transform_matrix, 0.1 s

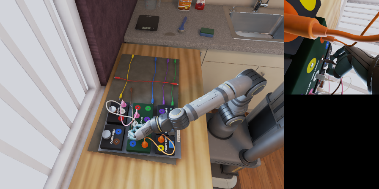R 540 202 968, 68 -42 -61, 57 82 7, 1, tips 12 28 90, 16 46 91, 6 38 53. Base. Camera 448 507 1623, 9 -61 -79, -99 -14 -1
matrix: -0.469 0.569 0.675 0.540 0.390 0.820 -0.420 0.202 -0.792 0.067 -0.607 0.968; gripper: 0.001; thumb: 0.012 0.028 0.090; index: 0.016 0.046 0.091; middle: 0.006 0.038 0.053
base: 0.000 0.000 0.000

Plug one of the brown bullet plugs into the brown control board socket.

matrix: -0.471 0.569 0.674 0.541 0.388 0.820 -0.421 0.202 -0.792 0.063 -0.607 0.964; gripper: 0.000; thumb: 0.015 0.039 0.085; index: 0.018 0.035 0.083; middle: 0.006 0.038 0.052
